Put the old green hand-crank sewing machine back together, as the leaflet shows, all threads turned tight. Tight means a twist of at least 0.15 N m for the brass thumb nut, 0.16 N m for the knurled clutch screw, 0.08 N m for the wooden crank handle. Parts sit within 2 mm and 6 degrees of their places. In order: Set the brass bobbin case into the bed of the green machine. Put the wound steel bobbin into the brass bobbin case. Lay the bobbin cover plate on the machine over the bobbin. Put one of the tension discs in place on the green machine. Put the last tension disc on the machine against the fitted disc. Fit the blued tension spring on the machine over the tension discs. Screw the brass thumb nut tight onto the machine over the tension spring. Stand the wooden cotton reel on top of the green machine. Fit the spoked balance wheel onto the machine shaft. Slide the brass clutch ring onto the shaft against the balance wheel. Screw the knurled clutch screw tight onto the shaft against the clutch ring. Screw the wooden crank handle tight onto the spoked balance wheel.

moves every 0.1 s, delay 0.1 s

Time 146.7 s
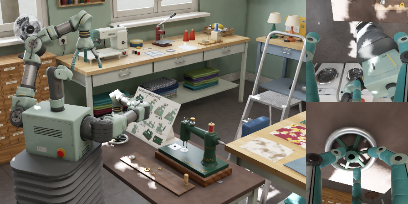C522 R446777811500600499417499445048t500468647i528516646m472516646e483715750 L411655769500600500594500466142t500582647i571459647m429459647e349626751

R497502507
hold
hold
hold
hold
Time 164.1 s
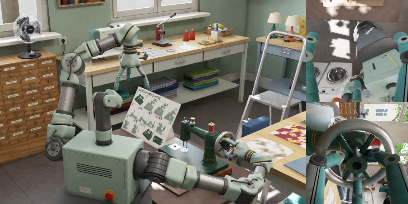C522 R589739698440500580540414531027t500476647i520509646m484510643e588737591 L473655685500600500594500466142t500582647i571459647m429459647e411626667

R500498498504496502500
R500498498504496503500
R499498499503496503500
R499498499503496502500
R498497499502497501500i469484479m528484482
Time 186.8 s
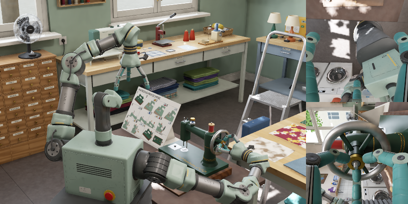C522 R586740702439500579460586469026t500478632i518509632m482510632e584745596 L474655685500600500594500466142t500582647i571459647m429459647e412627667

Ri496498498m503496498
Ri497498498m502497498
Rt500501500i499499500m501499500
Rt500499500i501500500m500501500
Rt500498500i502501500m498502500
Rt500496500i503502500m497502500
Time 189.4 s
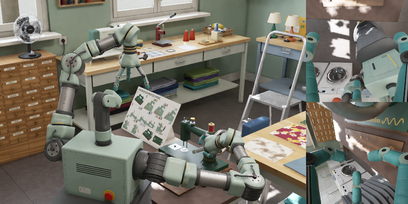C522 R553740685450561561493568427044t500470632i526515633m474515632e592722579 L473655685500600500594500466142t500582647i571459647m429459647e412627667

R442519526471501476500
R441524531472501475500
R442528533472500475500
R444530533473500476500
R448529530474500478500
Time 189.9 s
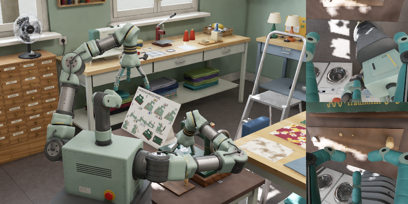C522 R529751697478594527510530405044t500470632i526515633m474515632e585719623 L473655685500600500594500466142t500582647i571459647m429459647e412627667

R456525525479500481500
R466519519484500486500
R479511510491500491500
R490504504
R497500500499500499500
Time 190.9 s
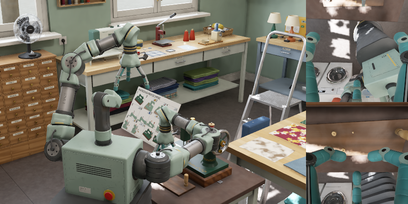C522 R514761706500600500514500401044t500470632i526515633m474515632e562710655 L473655685500600500594500466142t500582647i571459647m429459647e412626667

B524528539
B527531543
B523525536
B512513519
hold
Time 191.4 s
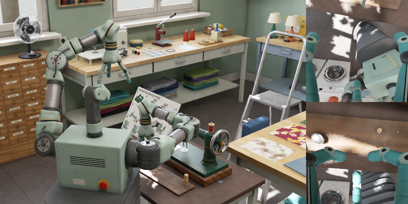C522 R488762732501600498527498404044t500470632i526515633m474515632e544710684 L449656707501600499598499479142t500582647i571459647m429459647e394627677

hold
hold
hold
hold
hold
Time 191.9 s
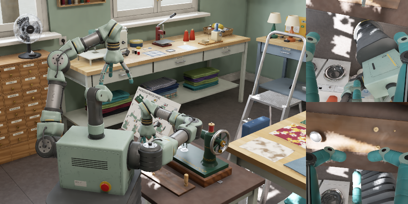C522 R491761728500600500527500404044t500470632i526515633m474515632e544710685 L453655701499600500598501479142t500582647i571459647m429459647e394626676

hold
hold
hold
hold
hold
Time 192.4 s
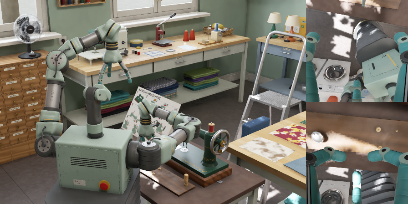C522 R490761729500600500527500404044t500470632i526515633m474515632e544710685 L452655702500600500598500479142t500582647i571459647m429459647e394626677

hold
R491506508500492500500t500499500i501501500m499501500
R483514517500482500500
R473523529500470500500
R466530538501463500500
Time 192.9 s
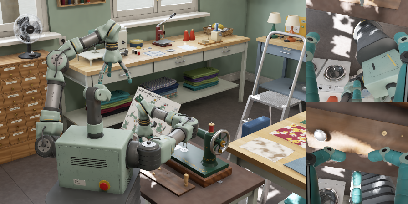C522 R487764733500600499539499408046t500469632i527516633m473516632e541711687 L452655703500600500598500479142t500582647i571459647m429459647e394626677

R462533543501459500500
R462534543501459500500
R468528536501464500500 L499499498
R475521527501472500500
R486512515502483500500
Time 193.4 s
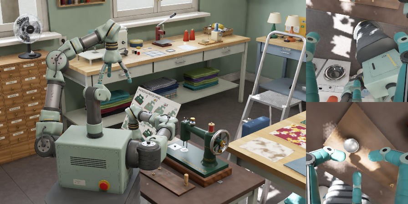C522 R472778751500600499583499444046t500469632i527516633m473516633e518714696 L452655703500600500598500479142t500582647i571459647m429459647e394626677

R494505506
R499500501
hold
hold
R500507499
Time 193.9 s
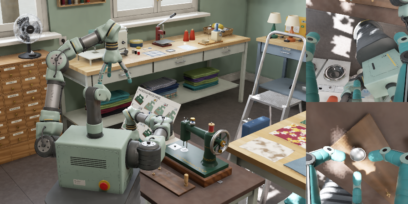C522 R469781754500600500588500453046t500469632i527516633m473516633e512715698 L452655703500600500598500479142t500582647i571459647m429459647e394626676

R500515498
R501520498
R501519498
R501515498500500501500
R501511498
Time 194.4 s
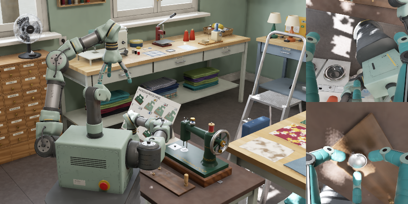C522 R470788754500600500588500453046t500469632i527516633m473516633e511719697 L452655703500600500598500479142t500582647i571459647m429459647e394626677

hold
R500502498500500500500
hold
hold
Rt500504500i495497500m504497500
hold
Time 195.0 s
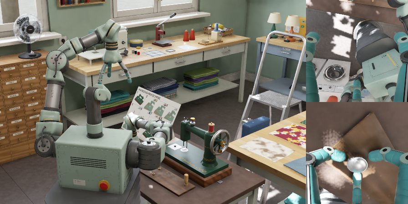C522 R470790754500600500588500453046t500469632i527516633m473516633e511721697 L452655703500600500598500479142t500582647i571459647m429459647e394626677

hold
Rt500505500i495497500m504498500
Rt500505500i495497499m504498500
Ri500500499m501500500
Rt500499500i498499499m502499499
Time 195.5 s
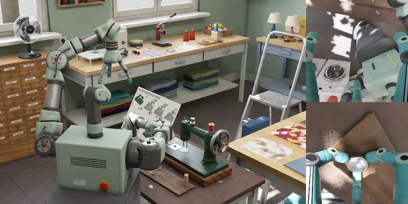C522 R470790754500600500588500453035t500475633i523513633m477513633e511721697 L452655703500600500598500479142t500582647i571459647m429459647e394626677

Rt500501498i495497497m505498497
Rt500503498i491495496m507496496
Rt500504498i492496496
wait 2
R500496499m507497497
R500492499i494496496
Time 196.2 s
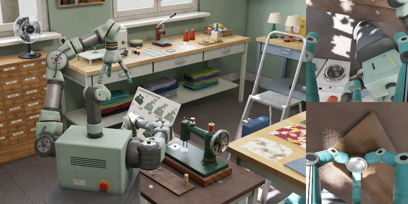C522 R470790754500600500588500453033t500475632i521512633m478512632e511721697 L452655703500600500598500479142t500582647i571459647m429459647e394626677

R500487499t500504498
R500482499
R500475498i493496497
R500466498e501484502
R500463499
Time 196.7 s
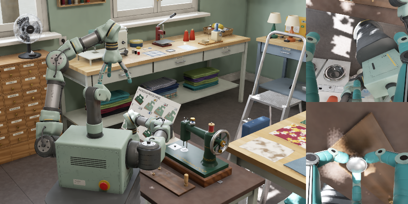C522 R470785754500600500588500453033t500475632i521512632m478512632e512718698 L452655703500600500598500479142t500582647i571459647m429459647e394626677

R500466499
R501475499
R500485498
hold
hold
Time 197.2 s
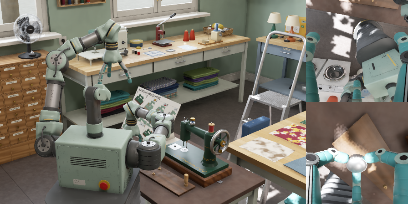C522 R470773754500600500588500453033t500475632i521512633m478512632e513711698 L452655703500600500598500479142t500582647i571459647m429459647e394626677

hold
B499499499
B494492490
B485481475
B476471462
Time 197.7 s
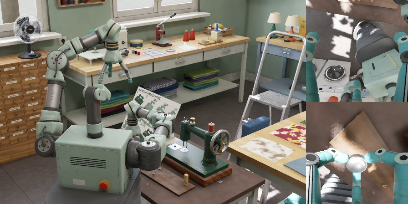C522 R473773752500600499587499451033t500475632i521512633m478512632e515711696 L454656702501600499597499477142t500582647i571459647m429459647e395626676

B472468457
B476471462
B486482477
hold
hold
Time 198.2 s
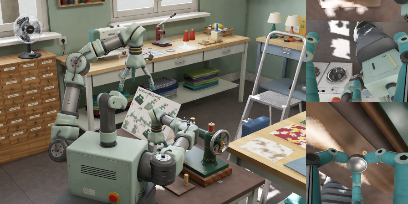C522 R503771730499600501581502441033t500475632i521512633m478512632e536711671 L479654680499600501594502465142t500582647i571459647m429459647e415626666

hold
hold
hold
hold
hold
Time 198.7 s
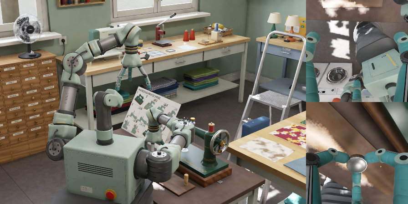C522 R501773732500600500581500441033t500475632i521512633m478512632e536711671 L476655684500600500594500465142t500582647i571459647m429459647e414626667

hold
hold
hold
hold
hold
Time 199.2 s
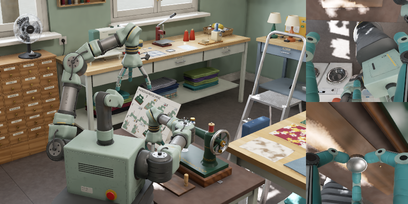C522 R500773733500600500581500441033t500475632i521512633m478512632e536711671 L476655685500600500594500465142t500582647i571459647m429459647e415626667

R509496487504499503500
R517494475507499506500
R527491462511499509500
R533489454514498511500
R540486449516497513500
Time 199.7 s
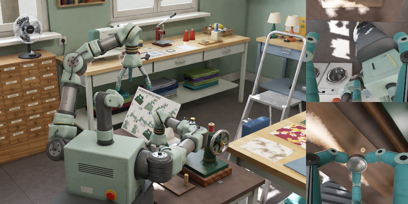C522 R506771724493599509581511443033t500475632i521512633m478512632e550713664 L476655684500600500594500465142t500582647i571459647m429459647e415626667

R546485447518497514500
R551484448520497515500
R555484450521497516500
R557484452522497516500
R557484453522497516500
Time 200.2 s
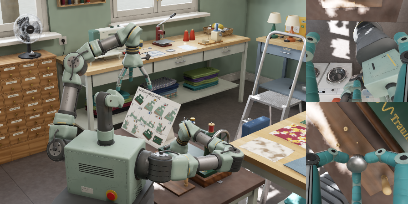C522 R527765703471588537578544455033t500475632i521512633m478512632e583722630 L476655684500600500594500465142t500582647i571459647m429459647e415626667

R557485454522497516500
R556485454522497515500
R553485458521498514500
R547486463519499512500
R542487468517499511500
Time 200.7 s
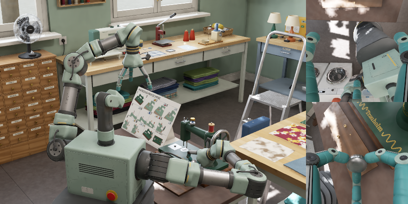C522 R551758683452563561566572478033t500476632i521512633m478512632e594722582 L476655684500600500594500465142t500582647i571459647m429459647e415626667

R542487476517499511500i494495496e496484460
R546485484518499512500e496493474
R549482495520499512500e496510487
R551477511521499512500e497531508
R552475526521500513500
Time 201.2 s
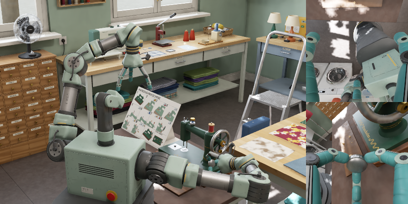C522 R571752676443536573553585500033t500476632i521512633m478512632e593715564 L476655684500600500594500465142t500582647i571459647m429459647e415627667

R551474535521500513500 L498500500
R547476536519500512500
R538479530515499509500
R527484522511500506500
R514490512506500503500
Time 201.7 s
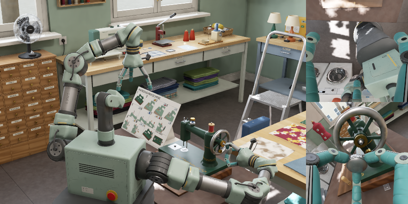C522 R592741689438504579538589525033t500476632i521512633m478512632e591735581 L476655685500600500594500465142t500582647i571459647m429459647e414627667

hold
hold
hold
hold
hold
hold
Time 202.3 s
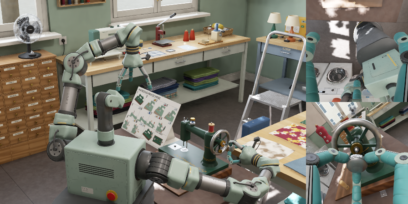C522 R595740691438500579536589528033t500476632i521512632m478512632e590737587 L476655684500600500594500465142t500582647i571459647m429459647e414626667

R497497499
R497497499
hold
hold
R492497507
R486497514
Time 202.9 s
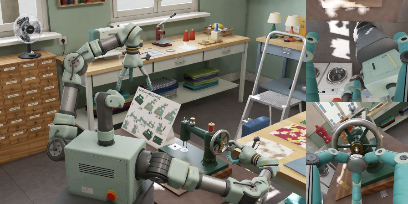C522 R595740691438500579536589528033t500476632i521512632m478512632e590737587 L476655684500600500594500465142t500582647i571459647m429459647e414626667

R482497519 L498499499
R482497519
R486497515
R490498509
R494498504
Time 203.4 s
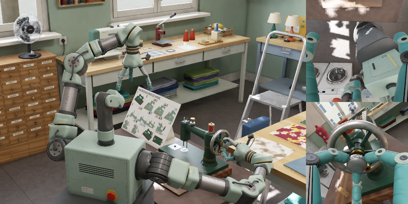C522 R589739699438500579536589528033t500476632i521512632m478512632e590739591 L476655684500600500594500465142t500582647i571459647m429459647e414626667

hold
hold
hold
hold
R497498500486500518500t500505497i492495496m508496496
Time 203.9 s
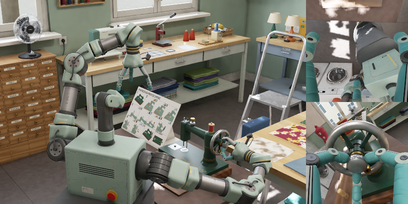C522 R588739700439500579536589528033t500476631i521512632m478512632e589739592 L476655684500600500594500465142t500582647i571459647m429459647e414626667

R497498500472500536500i491495496m509496496
R497498500461500549500
R497498500458500553500t500505498
R497498500456500554500m508495496
R497498500456500554500
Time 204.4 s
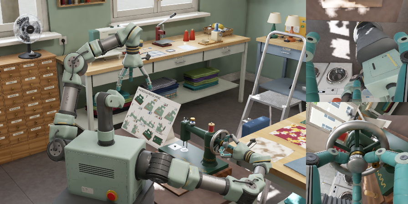C522 R588739700439500579488599491032t500476631i521511632m479512632e590737591 L476655684500600500594500465142t500582647i571459647m429459647e414626667

R497498500456500554500e504486501
R497498500457500554500
R497498500457500554500
R497498500457500554500
R497497500456500553500
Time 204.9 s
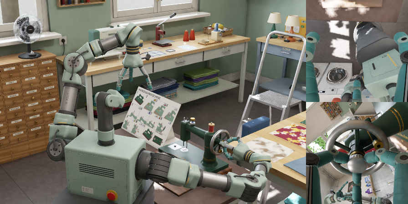C522 R588740700439500579427537443032t500476631i521511632m479512631e592731591 L476655684500600500594500465142t500582647i571459647m429459647e414626667

R497497500456500553500
R497497500456500554500
R497498500457500554500
R497498500457500554500
R497498500457500554500
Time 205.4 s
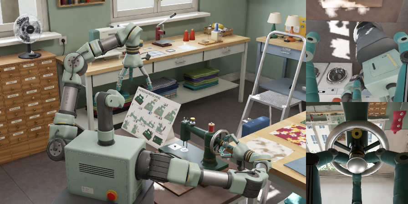C522 R588740700439501579437439452032t500476631i521511632m479512631e593727591 L476655684500600500594500465142t500582647i571459647m429459647e414626667

R497498500456500554500
R497498500456500554500
R497497500456500554500
R497498500457500554500i490496496m507495497
R497498500457500554500
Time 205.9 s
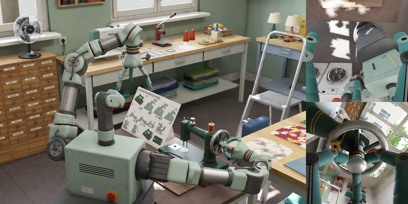C522 R588740700438501579510401508032t500476631i521511632m479512631e594723591 L476655684500600500594500465142t500582647i571459647m429459647e414626667

R497498500457500554500
R497498500456500554500e501490505
R497498500456500554500
R497498500456500554500
R497498500459500551500
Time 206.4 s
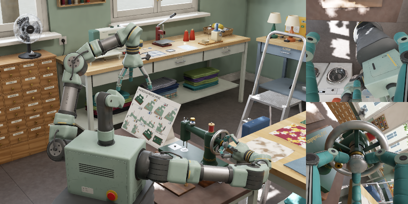C522 R588739700438500579572461557032t500476631i520512632m478511632e595719592 L476655684500600500594500465142t500582647i571459647m429459647e414626667

R497498500471500536500
hold
Ri492495496m509496496
hold
hold
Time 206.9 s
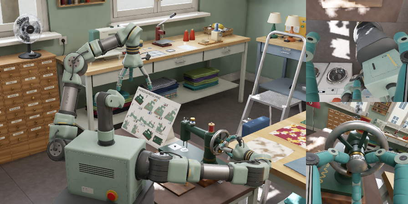C522 R588739700438500579577521560032t500476631i520512632m478511632e595717593 L476655684500600500594500465142t500582647i571459647m429459647e414626667

Rt500504498i494496497m507497497
Rt500501499i498499499m502499499
R497498500501500499500t500499500i501500500m499500500
R497498500504500496500t500498500i502501500m498501500
R497498500517500480500t500497500i503501500m497502500
R497499500531500461500t500495501i503502500m497502500
R498499499541500448500i504503500m497503500
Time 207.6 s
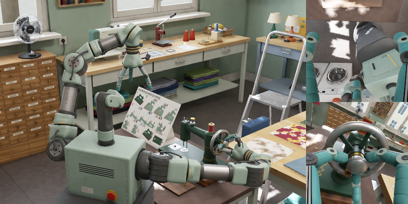C522 R588739700438499579579504562038t500473631i523513633m475513632e595718593 L476655684500600500594500465142t500582647i571459647m429459647e414626667

R499498498545500444500
R500498498546499443500
R499498499546500442500
R499498499546500442500i501500500e499507502
R498498499547500442500
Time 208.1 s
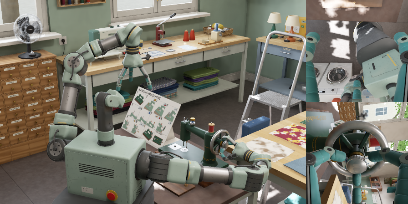C522 R588739700438501579539413531045t500469632i526516633m473515632e594722592 L476655684500600500594500465142t500582647i571459647m429459647e414626667

R499498499547500442500
R498498499547500442500
R499499499546500442500
R499498499546500443500
R499498499546500443500
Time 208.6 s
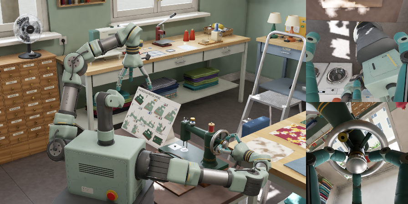C522 R588739700439501579455418466046t500469632i527516633m473515632e594725591 L476655684500600500594500465142t500582647i571459647m429459647e414626667

R499498499546500442500
R498498499546500442500
R498498499546500442500e497510501
R498499499547500443500
R499498499547500442500
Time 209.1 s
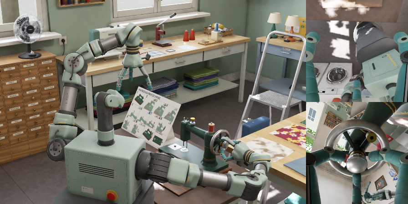C522 R588739700439501579422515440046t500469632i527516633m473515632e592730590 L476655684500600500594500465142t500582647i571459647m429459647e414626667

R499499499547500442500
R499498499546500442500
R498499499546500443500
R499498498546500443500
R499498499546500442500e496510505
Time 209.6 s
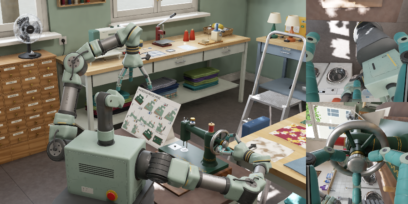C522 R588739700439500579476596482046t500469632i527516633m473515632e591736590 L476655684500600500594500465142t500582647i571459647m429459647e414626667

R499498499546500442500
R499498499547500442500
R498499499544499446500
R498498499531499462500
R498498499516500480500
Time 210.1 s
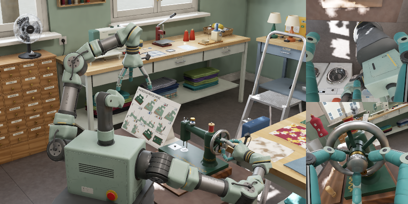C522 R588739700438500579556570544046t500469632i527516633m473515632e589740592 L476655684500600500594500465142t500582647i571459647m429459647e414626667

hold
hold
hold
Rt500502500i496498500m503498500
R499498499499500501500t500508500i496497500m504498500
Ri496497500
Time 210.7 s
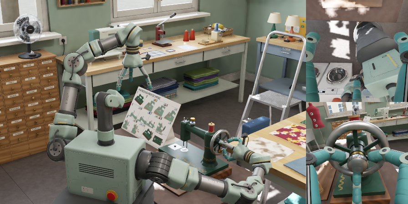C522 R588739699439500579563560549043t500470632i525515633m474515632e588742592 L476655684500600500594500465142t500582647i571459647m429459647e414626667

R499498499496500505500i496497500m504498500
R498498499483500520500t500499500i496498500m504498500
R498499500469500538500i499500500m504498500
R498498500459500551500t500500499i497499498m501499499
R498499499455500556500t500504498i494497496m505497497
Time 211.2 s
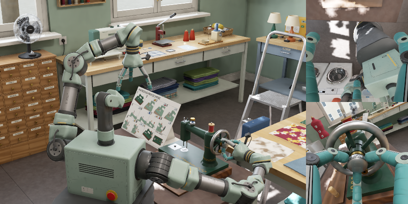C522 R588739700439500579541585532035t500474632i523512633m478513633e589740592 L476655684500600500594500465142t500582647i571459647m429459647e414626667

R498498499454500557500t500507497i490495494m508495495
R498498499453500558500
R498498499453500558500e505486501
R498498499453501558500
R498498499454501557500
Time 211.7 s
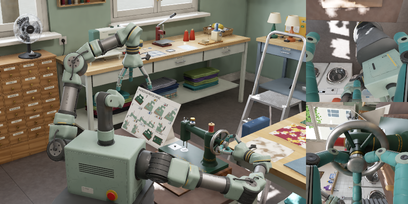C522 R588739700438500579457584467032t500476632i522511632m479512631e591735591 L476655684500600500594500465142t500582647i571459647m429459647e414626667

R498498498454500557500i491496496
R498498498454500557500
R498498498453500557500
R498498499453500557500
R498498499453500558500
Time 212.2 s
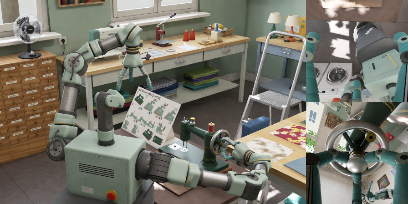C522 R588740700439501579421488439032t500476632i521511632m479512631e593730590 L476655684500600500594500465142t500582647i571459647m429459647e414626667

R498498499454500558500
R498498499454500558500
R498498499454500557500
R498498498453500557500
R498498498453500557500
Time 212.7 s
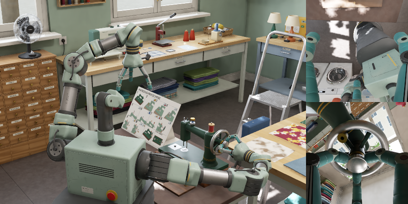C522 R588740700438500579474405480032t500476632i521511632m479512632e594726591 L476655684500600500594500465142t500582647i571459647m429459647e414626667

R498498499454500558500e502489507
R498498499454500558500
R499498499454500558500
R499498499453500557500
R498498499453500557500
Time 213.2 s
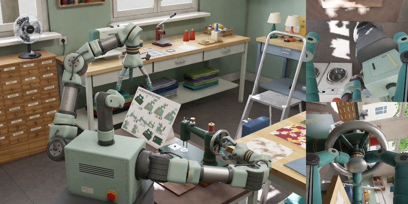C522 R588740700438500578556430544032t500476632i521511632m479512632e594721592 L476655684500600500594500465142t500582647i571459647m429459647e414626667

R498498499453500557500
R498498499456501554500
R499498499469501538500
hold
R499498499495500506500t500504497i493497496m506497497
